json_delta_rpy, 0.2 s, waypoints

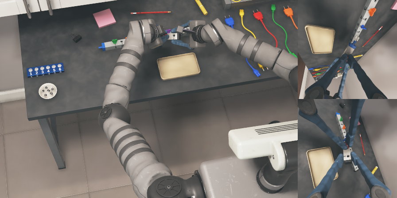R 764 21 124, 54 40 -74, 83 -16 53, 24. L 770 69 136, 41 -46 -78, 91 17 38, 1. Camera -281 392 1720, 44 -12 -89, -22 -98 2

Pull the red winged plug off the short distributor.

{"right": {"position": {"x": -0.2, "y": 0.3, "z": 0.4}, "grip": 0.00}, "left": {"position": {"x": -0.2, "y": -0.1, "z": -0.2}, "rotation": {"roll": -0.1, "pitch": 0.1, "yaw": 0.2}, "grip": 0.00}}
